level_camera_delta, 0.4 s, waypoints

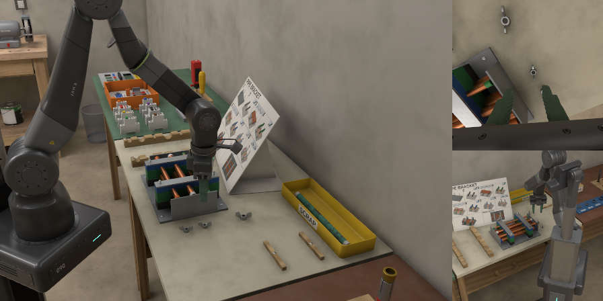R -49 614 968, 0 100 1, -3 1 -100, 42. Base. Camera 724, 1 45 89, 100 -2 0

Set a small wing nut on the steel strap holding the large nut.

R502549487499498500500 B500500500
